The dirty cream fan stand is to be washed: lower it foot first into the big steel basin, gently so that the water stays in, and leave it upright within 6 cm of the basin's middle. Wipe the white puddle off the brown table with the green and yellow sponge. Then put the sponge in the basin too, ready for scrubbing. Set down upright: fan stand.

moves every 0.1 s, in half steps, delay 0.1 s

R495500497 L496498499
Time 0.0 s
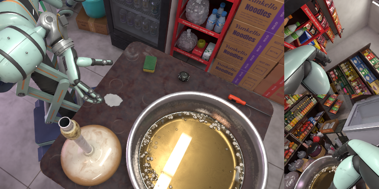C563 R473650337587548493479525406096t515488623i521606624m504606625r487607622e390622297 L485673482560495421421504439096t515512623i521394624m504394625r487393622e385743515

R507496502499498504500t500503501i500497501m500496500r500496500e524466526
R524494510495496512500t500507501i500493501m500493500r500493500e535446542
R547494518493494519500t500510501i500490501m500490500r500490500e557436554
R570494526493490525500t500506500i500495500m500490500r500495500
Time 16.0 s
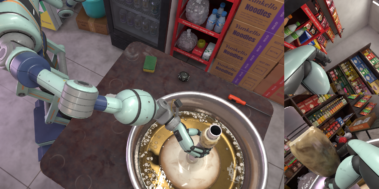C563 R562711307593536496495501400016t514531623i520560623m504565624r488569622e453645319 L485673482560495421421504439096t515512623i521394624m504394625r487393622e385743515

hold
R492490502497500503500
Rt501534485
hold
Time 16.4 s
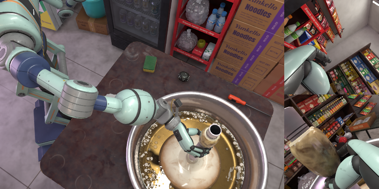C563 R562711307593536496495501400016t513531623i520560623m504565624r488569622e453645319 L485673482560495421421504439096t515512623i521394624m504394625r487393622e385743515

hold
hold
R493498498500500500500t500518494i500492498m500497499r500497499
Rt501500500i500499500m500499500r500499500
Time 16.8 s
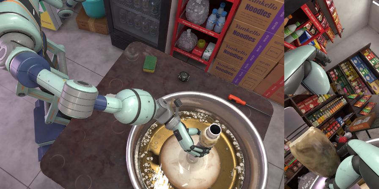C563 R562711307594535496495502400016t513531623i520560623m504565624r488570622e453645319 L485673482560495421421504439096t515512623i521394624m504394625r487393622e385742515

Rt500499500i500501500m500501500r500501500
hold
Rt500501500i501500500m500501500r500501500
Rt500500499i501501500m500501500r500502500
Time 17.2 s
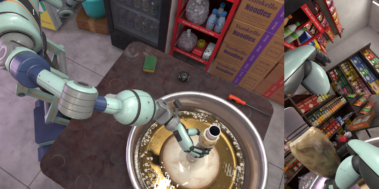C563 R562712307593535496495502400021t513528624i519563623m504566624r488571622e453646319 L485673482560495421421504439096t515512623i521394624m504394625r487393622e385743515

Rt500496500i501504501m500505500r500505500
Rt501489500i501512501m500511500r500508500
Rt502488501i502517502m500511501r500507500
Rt501492501i502516501m500506501r500503500
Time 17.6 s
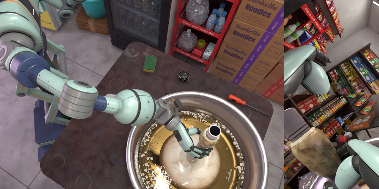C563 R562711307593535496495502400041t514519624i520575625m504576625r488578622e453645319 L485673482560495421421504439096t515512623i521394624m504394625r487393622e385742515

Ri502512500
Ri500501500r499499500
Rt501501500i499494500
hold
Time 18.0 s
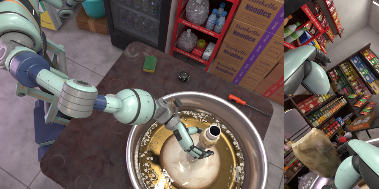C563 R562711307593536496495501400049t515516624i521582625m504578625r487579622e453645319 L485673482560495421421504439096t515512623i521394624m504394625r487393622e385743515

hold
Ri500498500
hold
hold
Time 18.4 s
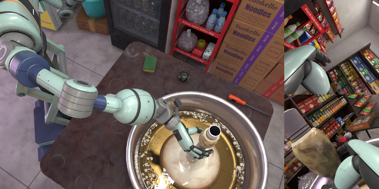C563 R562711307593536496495501400046t515517624i521577625m504578625r487578622e453645319 L485673482560495421421504439096t515512623i521394624m504394625r487393622e385743515

hold
R493496498499500502500
R493494498497500503500
R495494497
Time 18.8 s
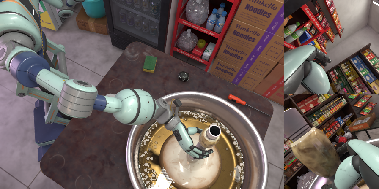C563 R562711307593537496495500400046t515517624i521577625m504578625r487578622e453645319 L485673482560495421421504439096t515512623i521394624m504394625r487393622e385743515

hold
hold
R474502495t500498500i500502500m500502500r500501500
R450506493t500494500i500506500m500505500r500505500
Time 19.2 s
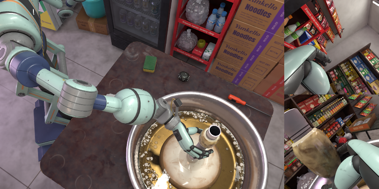C563 R560711307593537496495500400046t515516624i521577625m504578625r487578622e452644318 L485673482560495421421504439096t515512623i521394624m504394625r487393622e385742515

R442502494502500501500t500491500i500509500m500508500r500508500
R445498495504498505500t500489500i500510500m500510500r500510500
R453494495507490510500t500489500i500510500m500511500r500511500
R460494493511482516500t500489500i500511500m500511500r500511500
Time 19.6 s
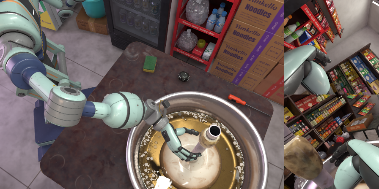C563 R549712307591541500499503400070t515504624i521590625m504590625r487590622e443642310 L485673482560495420421504439096t515512623i521394624m504394625r487393622e385743515

R460492493512476520500t500489500i500510500m500511500r501511499
R456490492512474520500t500491500m500509500r501509499
R453490495509470518500i500505500
R454490499504466515500
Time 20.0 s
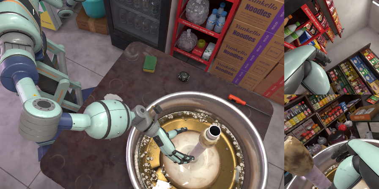C563 R540712307582553522518513403094t515492624i521601625m504602626r488602621e428640299 L485673482560495420421504439096t515512623i521394624m504394625r487393622e385742515

R456490500501466512500
R459492501498464509500e472492489
R462496505495464505500e474512482
R463500508497464503500e476524480
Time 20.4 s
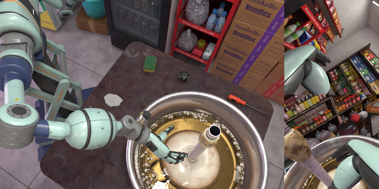C563 R532711310569558543543514411095t515492624i521602625m504602626r488603621e417638294 L485673482560495420421504439096t515512623i521394624m504394625r487393622e385743515

R465502514496462499500e480532481
R468504519495462497500e487536483
R470504525494464493500e489542482
R471506531495464491500e493548483
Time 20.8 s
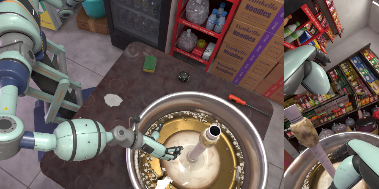C563 R526712315556559558567510426095t515492624i521602625m504602626r488603621e408644289 L485673482560495420421504439096t515512623i521394624m504394625r487393622e385742515

R473510537495464489500e500556485
R474512539496466487500
R473514543498468486500
R474514549501468487500
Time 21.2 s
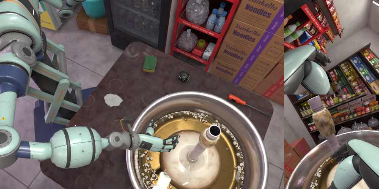C563 R522714324545556570584501446095t515492624i521602625m504602626r488603621e403655286 L485673482560495420421504439096t515512623i521394624m504394625r487393622e385743515

R477514550501472487500
R480514545501478487500
R480512547501478487500
R482514553503478489500
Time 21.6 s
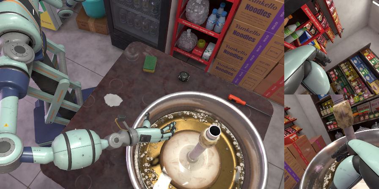C563 R519716335535552578593493463095t515492624i521602625m504602626r488603621e402664284 L485673482560495421421504439096t515512623i521394624m504394625r487393622e385742515

R484514561504478486500e542534509
R484514567504476484500
R482520582504476486500
R482522597506476486500
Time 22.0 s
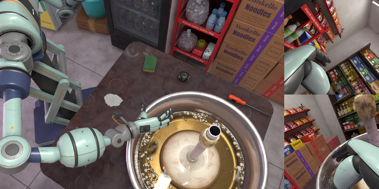C563 R515719350526546585597485479095t515492624i521602625m504602626r488603621e407669285 L485673482560495421421504439096t515512623i521394624m504394625r487393622e385742515

R482524605507478488500
R482526605507482490500
R483530602507486494500
R487530601507488496500
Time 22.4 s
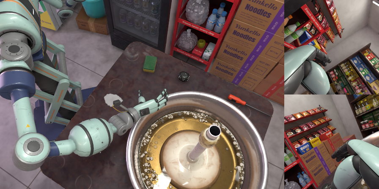C563 R512725373516540590597478492095t515492624i521602625m504602626r488603621e419674289 L485673482560495421421504439096t515512623i521394624m504394625r487393622e385742515

R490532603505492496500
R492536602502496499500
R494540602
R493544600499500502500e583540564
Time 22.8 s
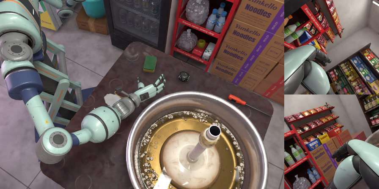C563 R510733396512537592597478496095t515492624i521602625m504602626r488603621e432682297 L485673482561495421421504439096t515512623i521394624m504394625r487393622e385742515

R496546597496502501500e585532572
R500548596492504502500
R500552594488506503500
R497556590486506502500e580520598
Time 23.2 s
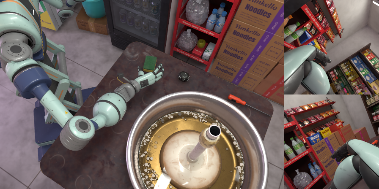C563 R510744417513541590598480494095t515492624i521602625m504602626r488603621e448689311 L485673482561495421421504439096t515512623i521394624m504394625r487393622e385743515

R498560588484508501500e584506613
R501562585479508498500e582498628
R502564580476508496500e576490643
R504560572474508495500e565482654
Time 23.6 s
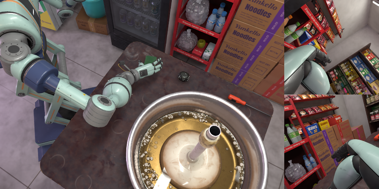C563 R511759436518554582597479492095t515492624i521602625m504602626r488603621e464688336 L485673482561495421421504439096t515512623i521394624m504394625r487393622e385743515

R503544555476506494500e545484635
R500528537481504493500e525490603
R498516515e512500563
Re504504530
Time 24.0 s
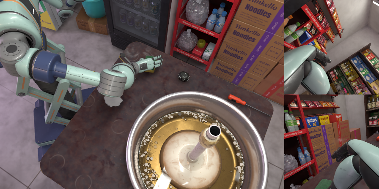C563 R512768444523563574596474492095t515492624i521602625m504602626r488603621e471684356 L485673482560495421421504439096t515512623i521394624m504394625r487393622e385742515

R498500499498500501500
hold
Rt500501500r500498500
R493512506t500505500i500496500m500496500r500494500
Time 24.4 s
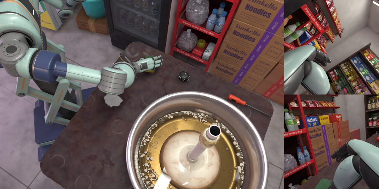C563 R512768444523564573596474493095t515492624i521602625m504602626r488602621e471683357 L485673482560495421421504439096t515512623i521394624m504394625r487393622e385742515

R493530510t500508500i500493500m500493500r500491500
R493542512t500510500i500491500m500490500r499490500
R494544510t500510500i500491500m500489500r499490500
R495540505t500510500i500490500m500489500r500490500
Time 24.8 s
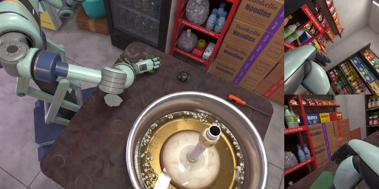C563 R511777447523564573596474493073t515503624i521591626m504591626r487590621e470691361 L485673482560495421421504439096t515512623i521394624m504394625r487393622e385742515

R496534501t500511500i500490500m500489500r500489500
R498520499t500511500i500490500m500490500r500489500
Rt499511500i500490500m500489500r500495500
R496500499500498500500t499503500i500498500m500498500r500497500
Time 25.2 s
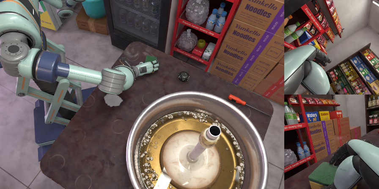C563 R511781447523564573596474492051t517514625i521580626m504580626r487579621e469695363 L485673482560495421421504439096t515512623i521394624m504394625r487393622e385742515

Rt500520496i500490498m500494498r500496500
R498502499t501535491i499481496m500489497r500495500
Rt502539487i499477494m500486496r500495500
Rt501531489i499481495m500486497r500493500
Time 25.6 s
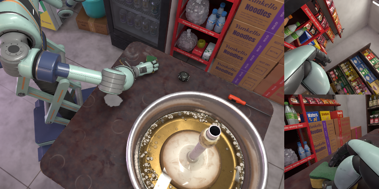C563 R511781447523564574596474493023t519533621i520569624m504574624r487576622e469695363 L485673482560495421421504439096t515512623i521394624m504394625r487393622e385742515

Rt500519493i500486497m500488498r500491500
Rt498508498i500491499m500491499r500491500
Rt497502500i500495499m500493499r501497499
Rt497500501i500496500m500494500r501496499
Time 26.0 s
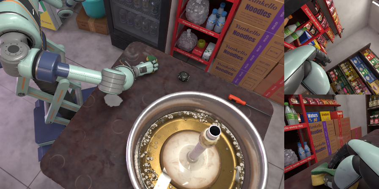C563 R511781447523564574596473493020t519533622i521567624m504571625r487572622e469695363 L485673482560495421421504439096t515512623i521394624m504394625r487393622e385742515

Rt497500501i500497500r501497499
Rt497501500i500498500m500495499r500498500
Ri500498500m500495499
Rt498504499i500499500
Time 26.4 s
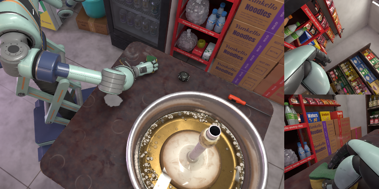C563 R511781447523564574596473493030t517524625i521568625m504571626r487572622e469695362 L485673482560495421421504439096t515512623i521394624m504394625r487393622e385742515

Rt498504499
Rm500495499r500498499
Rt498505500i500498500
Rt498505500
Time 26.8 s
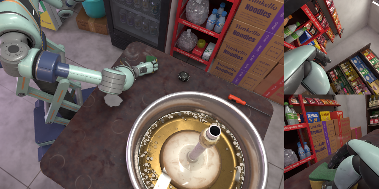C563 R511781447523564574596473493034t517521625i521569626m504571626r487573622e469695362 L485673482560495421421504439096t515512623i521394624m504394625r487393622e385742515

Ri500498499r500499500
R496500499i500498499m500495499
R493484498
R490462494t499506499
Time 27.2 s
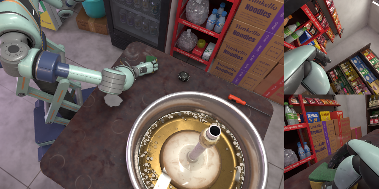C563 R511780447523564573596474493035t516520625i521569625m504572627r487573622e469694362 L485673482560495421421504439096t515512623i521394624m504394625r487393622e385742515

R477452479500496500500t499506499
R459456464500490500500
R439472447500486500500
R428490435500484500500
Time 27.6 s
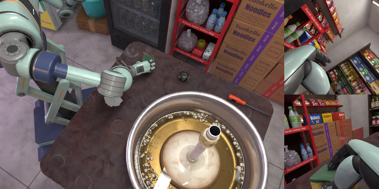C563 R503772440518564574596474499035t516519625i521568625m504572627r487573622e469686351 L485673482560495420421504439096t515512623i521394624m504394625r487393622e385742515

R420498429500482500500
R419500427501480502500e474504422
R419502427501480502500e462512411
R417502428500480500500e456510413
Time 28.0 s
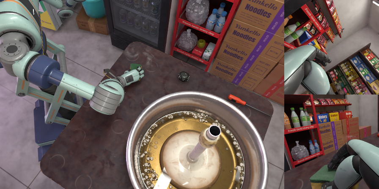C563 R486771424508564576596474512035t516519625i521568625m504572627r487573622e463686333 L485673482560495420421504439096t515512623i521394624m504394625r487393622e385743515

R415500427502480499500e449510415
R417500428500480500500e435514410
R419500427501480502500e425512411
R417500428500480500500e421506419
